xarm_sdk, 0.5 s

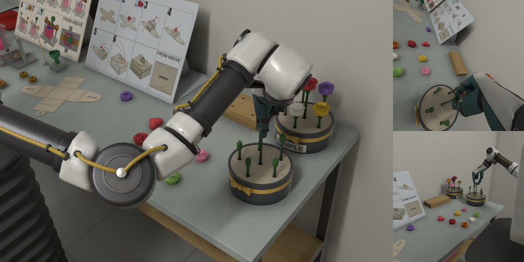R 480 -526 162, 0 0 -100, 77 64 0, 3, tips 15 35 125, 16 60 126, 6 45 64, -10 42 57, -22 41 52. Base. Camera -171 -877 725, 61 50 -61, 60 -80 -5
arm.set_servo_cartesian([479.8, -526.0, 161.8, 179.9, 0.0, 130.1])
arm.set_gripper_position(26)
arm.move_thumb(14.8, 34.6, 124.8)
arm.move_index(15.6, 60.2, 126.0)
arm.move_middle(6.3, 44.9, 64.1)
arm.move_ring(-9.7, 42.2, 57.2)
arm.move_little(-21.6, 40.8, 52.2)
base.move(0.0, 0.0, 0.0)

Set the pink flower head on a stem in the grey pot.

arm.set_servo_cartesian([480.5, -525.3, 204.2, 180.0, -0.1, 127.7])
arm.set_gripper_position(321)
arm.move_thumb(14.8, 11.0, 124.7)
arm.move_index(14.6, 82.8, 125.9)
arm.move_middle(6.4, 43.9, 70.9)
arm.move_ring(-9.7, 41.2, 61.2)
arm.move_little(-21.7, 39.8, 55.8)
base.move(-0.1, 0.0, 0.0)
